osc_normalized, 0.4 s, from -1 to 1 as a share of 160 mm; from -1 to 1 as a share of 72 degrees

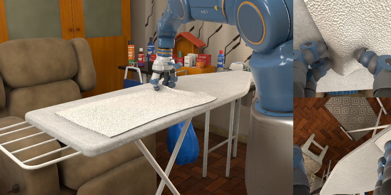R 438 3 1092, 0 0 -100, 0 100 0, 115, tips 0 -72 116, 15 70 117, -15 70 117. L 645 341 904, 2 6 -100, -71 70 3, 38, tips 0 31 116, 16 -32 118, -15 -27 118. Camera -496 401 1179, 96 0 -28, 0 -100 -1

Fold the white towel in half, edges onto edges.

[0.000, 0.000, 0.000, 0.000, 0.000, 0.000, -1.00, 0.000, 0.000, 0.000, 0.000, 0.000, 0.000, 0.000, 0.000, 0.000, -0.024, 0.024, -0.001, 0.000, 0.000, 0.000, 0.60, 0.000, -0.030, 0.000, 0.000, 0.034, -0.006, 0.000, 0.038, -0.005]
